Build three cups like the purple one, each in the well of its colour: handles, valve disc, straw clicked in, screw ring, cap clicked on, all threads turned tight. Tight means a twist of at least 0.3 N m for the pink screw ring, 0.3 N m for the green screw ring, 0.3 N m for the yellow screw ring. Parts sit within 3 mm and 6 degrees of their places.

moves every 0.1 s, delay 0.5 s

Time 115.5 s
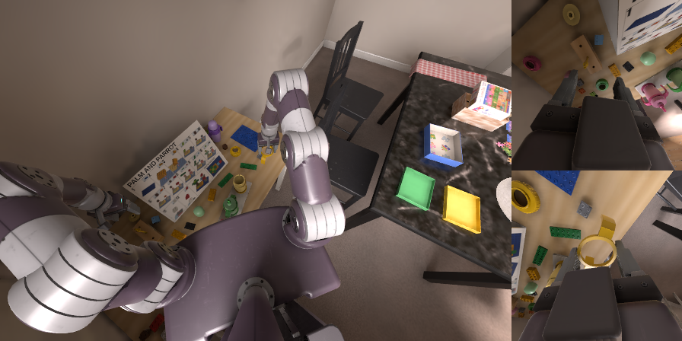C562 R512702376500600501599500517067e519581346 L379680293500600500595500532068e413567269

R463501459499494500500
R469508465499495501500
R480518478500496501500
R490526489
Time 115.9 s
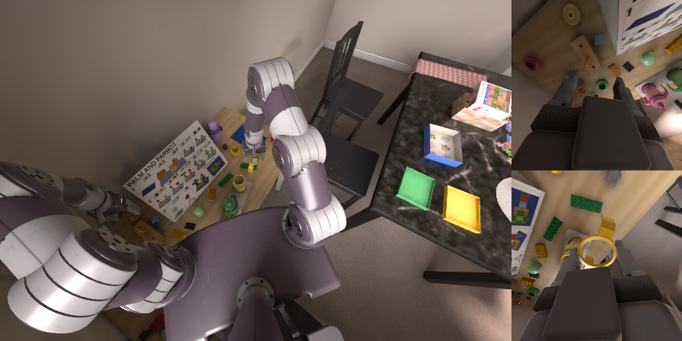C562 R495694358500600501596500526067e506570336 L379680293500600500595500532068e413567269

R497530496
R500527499
R501516499
hold
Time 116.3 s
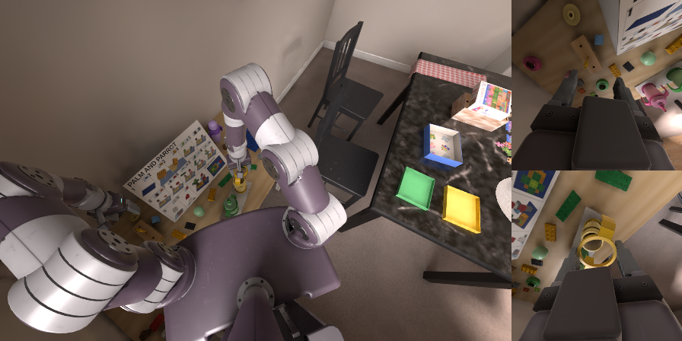C562 R482697344500600501594499533067e495572329 L379680293500600500595500532068e414567269

hold
hold
R501500500499500500500
R501500500497500498500
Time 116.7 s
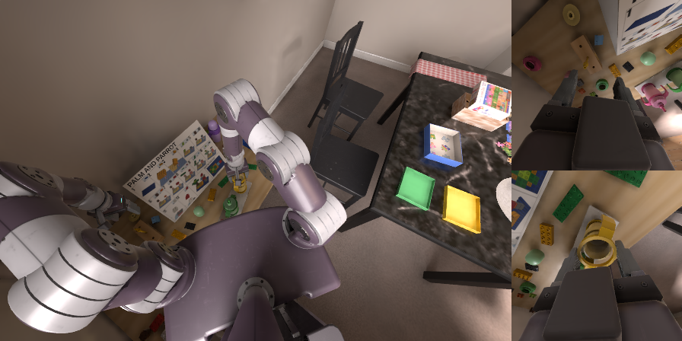C562 R481708343500600500594500534067e491582331 L379680293500600500595500532068e413567269

R501500499496500497500
R501501499495499496500
R501501499495499495500
R501501498495500495500
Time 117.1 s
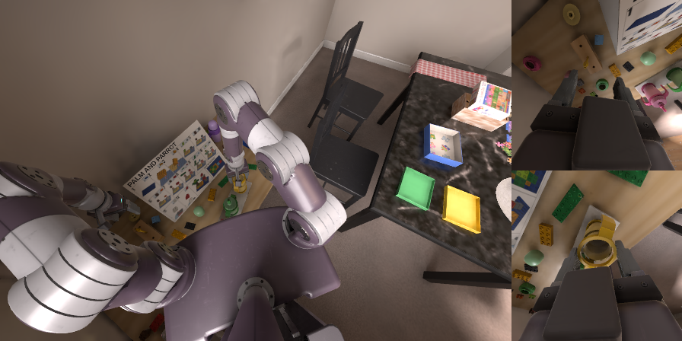C562 R481708343500600500594500534067e491582332 L379680293500600500595500532068e413567269

R501500499495500496500
R501501499496500497500
R501502499
R501503499
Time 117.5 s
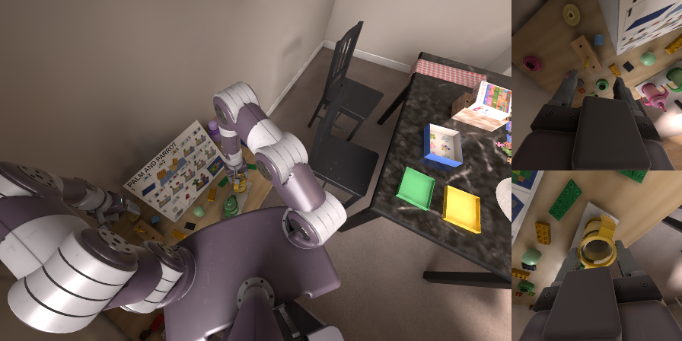C562 R481709343507599492594496535067e490584332 L379680293500600500595500532068e413567269

R501502499499499500500
R502501499
R503500498500500500500
R503499497501501500500
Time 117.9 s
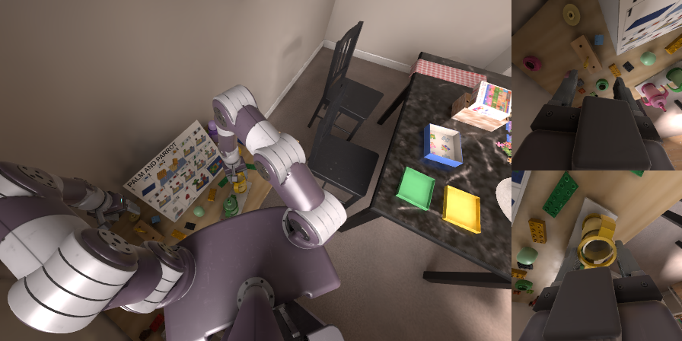C562 R481710343511599488594494535067e489586333 L379680293500600500595500532068e413567269

R503499497502500501500
R502500498502500502500
R502501499503500503500
R502501499503500503500
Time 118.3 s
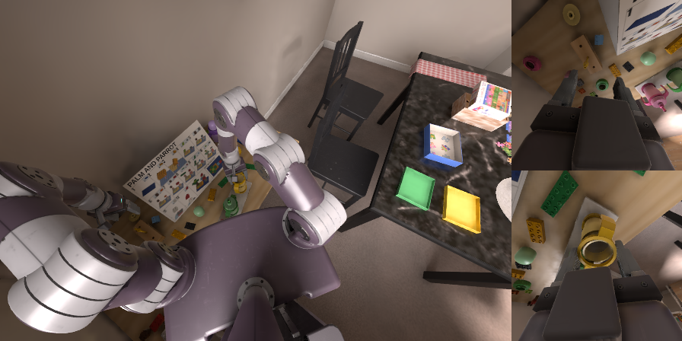C562 R482710342511599487593494535067e489587333 L379680293500600500595500532068e413567269

R501500499503500502500
R500500500503500502500
R501501500503500503500
R501501500503500503500
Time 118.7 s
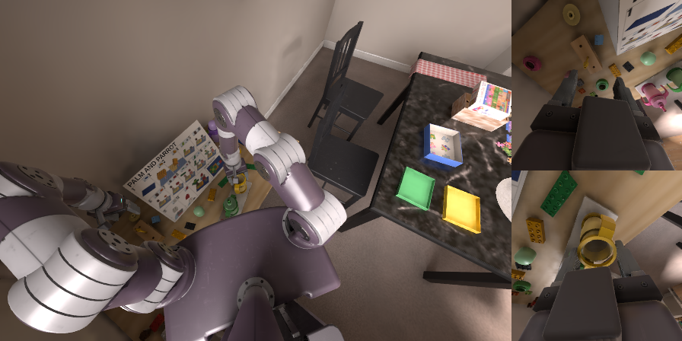C562 R482711342509599490594495535067e489586333 L379680293500600500595500532068e413567269

R501501500504500503500
R501502500504500503500
R501502500504500503500
R501503500
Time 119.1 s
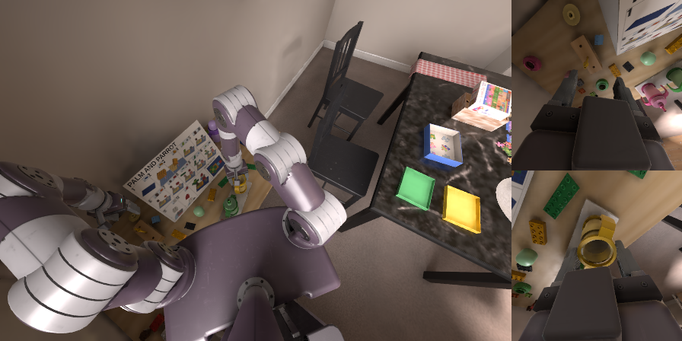C562 R482711342505600495594497535067e490586333 L379680293500600500595500532068e414567269

R501504500
R500504500
R501504499
R501504499
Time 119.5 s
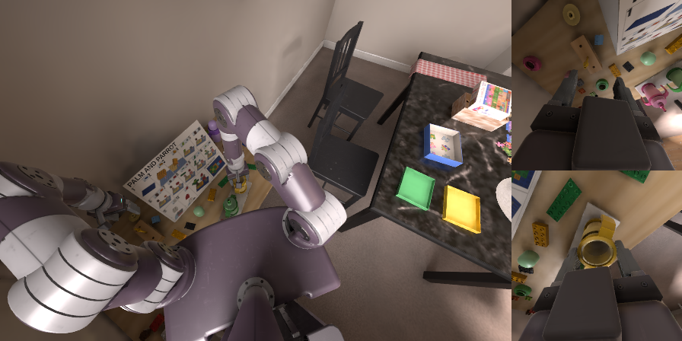C562 R482712342501600500594499535067e490586332 L379680293500600500595500532068e413567269

R501505499
R501504499
R501503499500500500514
hold
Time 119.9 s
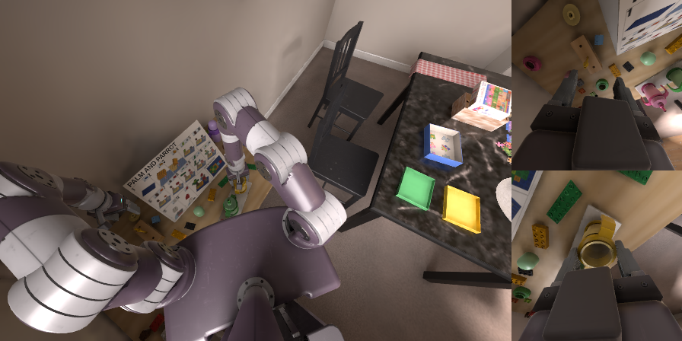C562 R482714342500600500594499535067e489588333 L379680293500600500595500532068e413567269

hold
hold
hold
hold
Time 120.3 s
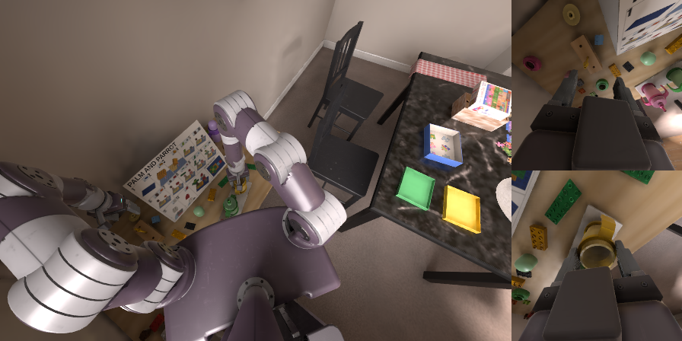C562 R482717342501600500594499535079e489590333 L379680293500600500595500532068e413567269

R502487500 L490503504500500500472
R502474500 L478508509
R506468502 L466515513
R513469506 L459523516
R527474515 L461534515
R541479523 L468544513
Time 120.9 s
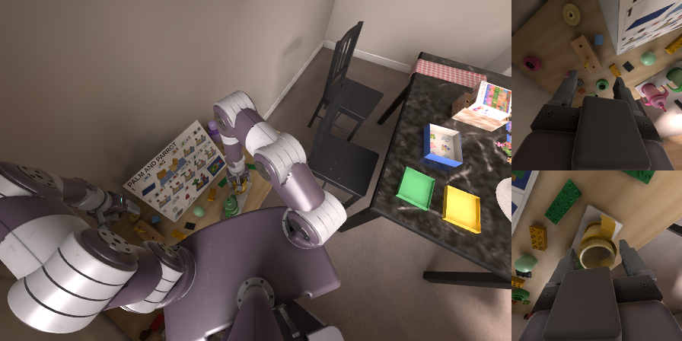C562 R481715342500600501594499535081e489588333 L377680294500600500595500532054e412568270

R551481525499501500500 L476551510
R556482523 L481554508
R558483519 L483554506
R560483515 L484551505
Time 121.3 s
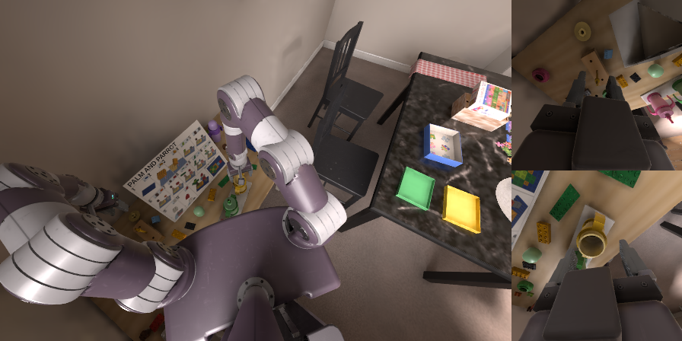C562 R490701347500600501594500535081e497576333 L360693301501600500595499532040e400581276

R561483511500501499500 L488541504
R562483507 L493529503
R563483502 L497515501
R562483497
